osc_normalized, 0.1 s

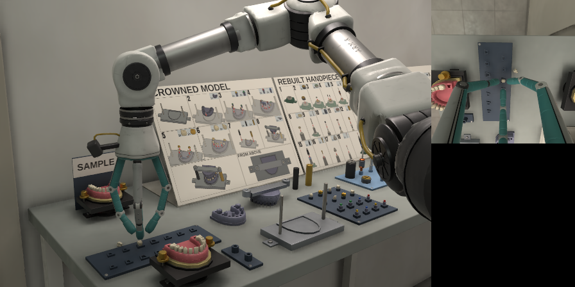R 477 -444 42, 0 0 -100, 6 -100 0, 21, tips 0 -17 199, 15 8 199, -14 8 199. Base. Camera 390 366 417, -6 -97 -25, -100 6 1

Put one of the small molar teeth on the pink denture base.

[-0.006, -0.006, -0.028, 0.000, 0.000, 0.000, 0.77, 0.000, 0.000, 0.000, 0.000, 0.000, 0.000, 0.000, 0.000, 0.000, 0.000, 0.000, 0.000]
